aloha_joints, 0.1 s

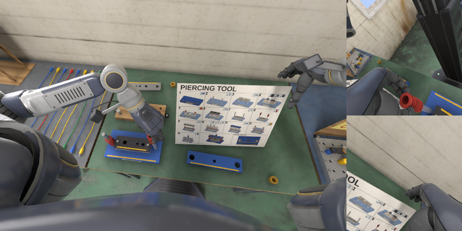R joints 70 63 -54 120 58 -101 27, 432 -300 326, 0 0 -100, 100 0 0, 96, tips 15 -12 123, 21 106 124, 4 106 125, -13 107 122, -28 104 102. L joints 60 71 -98 118 103 -76 -64, 271 112 187, -2 2 -100, 50 86 0, 23, tips 15 -26 125, 24 -64 126, 7 -63 126, -10 -42 56, -22 -42 51. Torso joints 712. Base. Head 8 62. Camera 97 8 694, 46 7 -88, 14 -99 0
[1.049, 1.239, -1.714, 2.063, 1.794, -1.325, -1.123, 0.24, 0.015, -0.026, 0.125, 0.024, -0.064, 0.126, 0.007, -0.063, 0.126, -0.010, -0.042, 0.056, -0.022, -0.042, 0.051, 1.222, 1.107, -0.942, 2.093, 1.020, -1.763, 0.471, 1.00, 0.015, -0.012, 0.123, 0.021, 0.106, 0.124, 0.004, 0.106, 0.125, -0.013, 0.107, 0.122, -0.028, 0.104, 0.102, 0.712, 0.000, 0.000, 0.000, 0.139, 1.081]

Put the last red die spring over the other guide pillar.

[1.054, 1.215, -1.772, 2.040, 1.755, -1.291, -1.155, 0.09, 0.017, -0.042, 0.121, 0.023, -0.055, 0.123, 0.006, -0.055, 0.123, -0.010, -0.043, 0.056, -0.022, -0.042, 0.051, 1.222, 1.106, -0.943, 2.093, 1.018, -1.762, 0.470, 1.00, 0.015, -0.012, 0.123, 0.021, 0.106, 0.124, 0.004, 0.106, 0.125, -0.013, 0.107, 0.122, -0.028, 0.104, 0.102, 0.712, 0.000, 0.000, 0.000, 0.139, 1.080]
